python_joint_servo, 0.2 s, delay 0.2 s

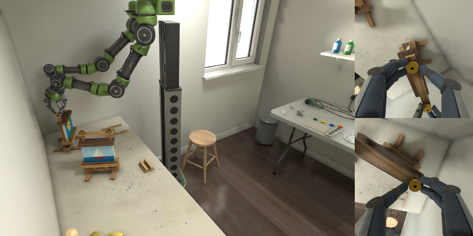R joints -9 42 52 38 -110 71, 659 -59 302, 1 1 -100, 59 -81 0, 24, tips 0 -21 145, 12 21 147, -12 21 147. L joints -11 25 81 10 -67 165, 672 87 303, 0 -1 -100, 90 -43 1, 23, tips 0 20 145, 12 -20 147, -12 -20 147. Torso joints 811. Base. Camera 284 1533 955, -26 -84 -47, -96 28 1
right.servo_j([-0.165, 0.736, 0.909, 0.661, -1.916, 1.242])
right.gripper.move(0.024)
right.move_thumb(0.000, -0.021, 0.145)
right.move_index(0.012, 0.021, 0.147)
right.move_middle(-0.012, 0.021, 0.147)
left.servo_j([-0.194, 0.438, 1.415, 0.179, -1.169, 2.877])
left.gripper.move(0.023)
left.move_thumb(0.000, 0.020, 0.145)
left.move_index(0.012, -0.020, 0.147)
left.move_middle(-0.012, -0.020, 0.147)
torso.move(0.811)
base.move(0.000, 0.000, 0.000)

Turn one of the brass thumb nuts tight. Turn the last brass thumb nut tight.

right.servo_j([-0.166, 0.743, 0.896, 0.654, -1.927, 1.218])
right.gripper.move(0.025)
right.move_thumb(0.000, -0.022, 0.146)
right.move_index(0.012, 0.020, 0.146)
left.servo_j([-0.198, 0.436, 1.415, 0.155, -1.165, 2.903])
left.gripper.move(0.025)
left.move_thumb(0.000, 0.021, 0.146)
left.move_index(0.012, -0.021, 0.147)
